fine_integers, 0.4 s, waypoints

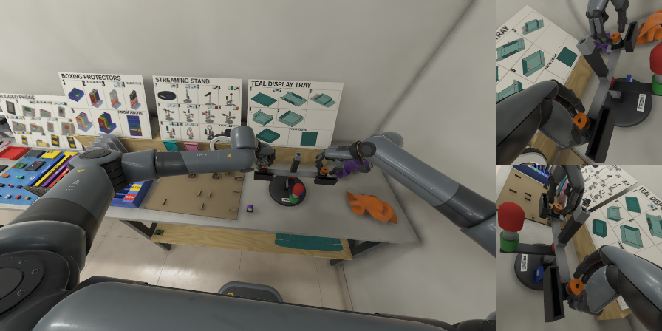R 580 -264 180, 1 -1 -100, 62 78 -1, 29, tips 17 24 123, 26 69 124, 6 70 125, -13 42 59. L 573 -12 179, -1 1 -100, -78 62 1, 30, tips 17 -24 123, 26 -70 125, 6 -70 124, -13 -41 62. Head 6 50. Camera 126 9 707, 64 7 -77, 10 -99 0
58048,-26411,17952,10272,29561,-153,2946,1662,2391,12304,2556,6927,12430,560,7047,12489,-1339,4152,5894,57341,-1245,17861,13646,-28243,-185,3022,1672,-2361,12325,2564,-7021,12472,560,-7044,12431,-1329,-4122,6222,1024,8728

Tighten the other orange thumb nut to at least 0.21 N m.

58058,-26383,17910,-3004,31248,29,2953,1692,2423,12350,2538,6932,12421,560,7056,12485,-1351,4141,6076,57549,-1461,17748,23782,-20571,-107,3125,1696,-2319,12323,2536,-7030,12469,560,-7048,12425,-1335,-4053,6579,1020,8728
